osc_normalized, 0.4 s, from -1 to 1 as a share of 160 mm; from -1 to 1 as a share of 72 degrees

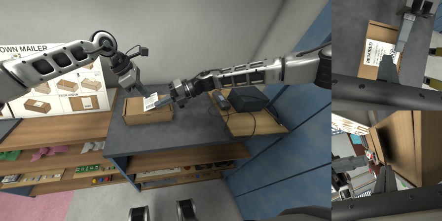R 468 -24 910, -1 90 -44, 1 -44 -90, 0. L 495 19 946, 1 -47 -88, -100 -1 0, 0. Base. Camera 120 -10 1234, 69 -9 -72, -13 -99 0

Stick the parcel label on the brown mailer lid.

[0.001, -0.010, -0.036, 0.000, 0.000, 0.000, 1.00, 0.000, -0.006, -0.245, 0.000, 0.000, 0.000, 1.00, 0.000, 0.000, 0.000]
